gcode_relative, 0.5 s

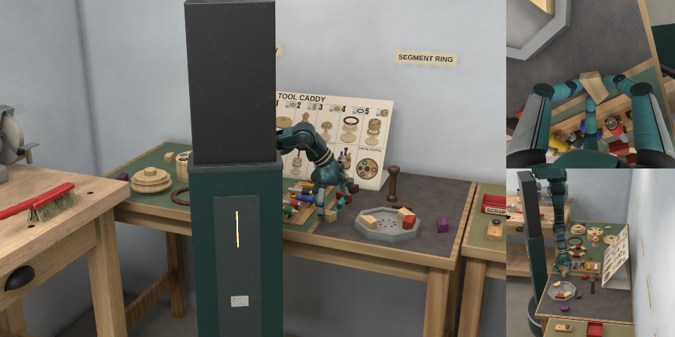R 35 -266 26, 0 0 -100, 1 100 0, 32, tips 0 -22 152, 26 15 153, -19 11 152. Base. Camera -1546 22 760, 94 -4 -35, -5 -100 -2

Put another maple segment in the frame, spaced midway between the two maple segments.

G91 G1 X0.5 Y-0.2 Z26.0 A-1.0 B0.4 C0.0 S17.3
M100 (middle) 0.9 1.0 0.1
